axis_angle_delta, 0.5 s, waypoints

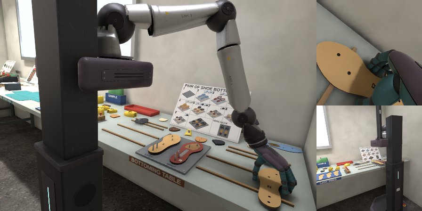R 344 -465 18, 0 0 -100, 6 -100 0, 70, tips 15 4 125, 21 89 125, 4 89 125, -12 90 122, -28 92 108. Base. Camera -315 -473 378, 77 59 -23, 62 -78 7

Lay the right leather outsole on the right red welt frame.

position: 0.0 0.0 -0.2; rotation: -0.76 -0.35 -0.55 0.1; gripper: 6.0; thumb: 0.0 0.5 0.0; index: 0.0 -0.5 0.0; middle: 0.0 -0.5 0.0; ring: 0.0 -0.5 0.0; little: 0.0 -0.5 0.1
